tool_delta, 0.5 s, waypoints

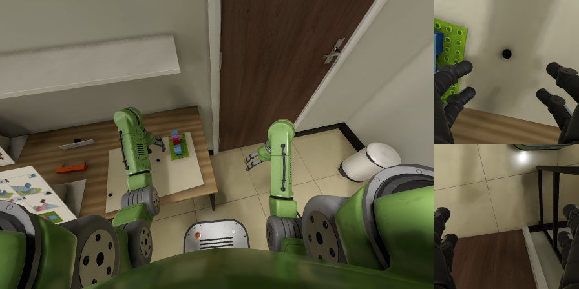R 214 681 307, 0 100 0, -100 0 -9, 126, tips 18 -74 147, 18 74 147, -18 74 147, -18 -74 147. L -326 705 384, 0 100 0, -85 0 -52, 86, tips 19 54 147, 18 -48 146, -18 -48 147, -18 47 146. Base. Camera 784, 0 86 52, 100 0 0

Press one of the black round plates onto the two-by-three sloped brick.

R500500500 L500500526500499498461t500483491i500524484m500524484r500476484 B500500500
